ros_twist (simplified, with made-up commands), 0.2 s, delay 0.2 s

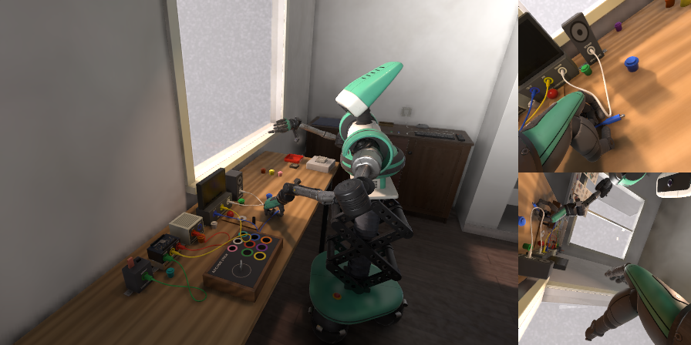R 519 -211 296, 84 52 -14, -45 82 35, 96, tips 15 -12 123, 21 106 124, 4 106 125, -13 107 122, -28 104 102. L 429 205 -2, -6 -15 -99, -95 30 1, 7, tips 18 -31 106, 18 -63 108, 6 -43 74, -10 -40 66, -21 -39 60. Base. Camera 243 1346 746, 20 -89 -41, -97 -22 0

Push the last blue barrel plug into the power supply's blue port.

right_twist: {linear: {x: 0.000, y: 0.000, z: 0.000}, angular: {x: 0.00, y: 0.00, z: 0.00}}
right_gripper: {position: 0.096}
right_thumb: {thumb_x: 0.000, thumb_y: 0.000, thumb_z: 0.000}
right_index: {index_x: 0.000, index_y: 0.000, index_z: 0.000}
right_middle: {middle_x: 0.000, middle_y: 0.000, middle_z: 0.000}
right_ring: {ring_x: 0.000, ring_y: 0.000, ring_z: 0.000}
right_little: {little_x: 0.000, little_y: 0.000, little_z: 0.000}
left_twist: {linear: {x: 0.005, y: 0.000, z: -0.013}, angular: {x: 0.00, y: 0.00, z: 0.00}}
left_gripper: {position: 0.007}
left_thumb: {thumb_x: 0.000, thumb_y: 0.000, thumb_z: 0.000}
left_index: {index_x: 0.000, index_y: 0.000, index_z: 0.000}
left_middle: {middle_x: 0.000, middle_y: 0.000, middle_z: 0.000}
left_ring: {ring_x: 0.000, ring_y: 0.000, ring_z: 0.000}
left_little: {little_x: 0.000, little_y: 0.000, little_z: 0.000}
cmd_vel: {linear: {x: 0.000, y: 0.000}, angular: {z: 0.00}}
